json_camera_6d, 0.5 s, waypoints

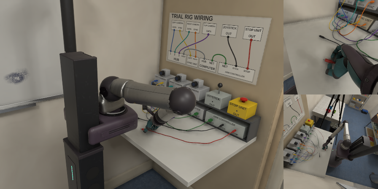R 20 212 1326, -52 73 44, 28 -34 90, 12, tips 17 28 107, 18 66 108, 6 43 74, -10 40 66, -22 39 59. Base. Camera 683, 4 -93 -36
{"arm": {"position": [0.020, 0.212, 1.326], "rotation": [-0.805, -0.592, 0.025, 0.279, -0.341, 0.898], "gripper": 0.012, "thumb": [0.017, 0.028, 0.107], "index": [0.018, 0.066, 0.108], "middle": [0.006, 0.043, 0.074], "ring": [-0.010, 0.040, 0.066], "little": [-0.022, 0.039, 0.059]}, "base": [0.000, 0.000, 0.000]}

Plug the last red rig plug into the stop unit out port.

{"arm": {"position": [0.019, 0.222, 1.330], "rotation": [-0.805, -0.593, 0.025, 0.278, -0.340, 0.898], "gripper": 0.011, "thumb": [0.017, 0.028, 0.107], "index": [0.018, 0.066, 0.108], "middle": [0.006, 0.043, 0.074], "ring": [-0.010, 0.041, 0.066], "little": [-0.022, 0.039, 0.059]}, "base": [0.000, 0.000, 0.000]}
